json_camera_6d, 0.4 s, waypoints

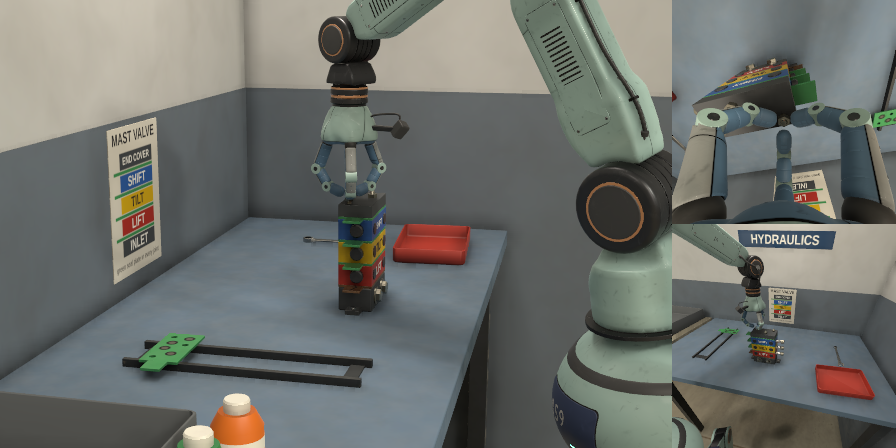R 22 -44 1648, 0 98 22, -85 12 -52, 19, tips 0 -18 132, 15 8 132, -15 9 133. Base. Camera 505, 0 -98 -22
{"arm": {"position": [0.022, -0.044, 1.648], "rotation": [0.530, 0.186, -0.828, -0.848, 0.119, -0.516], "gripper": 0.019, "thumb": [0.000, -0.018, 0.132], "index": [0.015, 0.008, 0.132], "middle": [-0.015, 0.009, 0.133]}, "base": [0.000, 0.000, 0.000]}

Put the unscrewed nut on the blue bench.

{"arm": {"position": [0.022, -0.044, 1.648], "rotation": [-0.374, 0.202, -0.905, -0.927, -0.086, 0.364], "gripper": 0.019, "thumb": [0.000, -0.018, 0.132], "index": [0.015, 0.009, 0.132], "middle": [-0.015, 0.008, 0.133]}, "base": [0.000, 0.000, 0.000]}
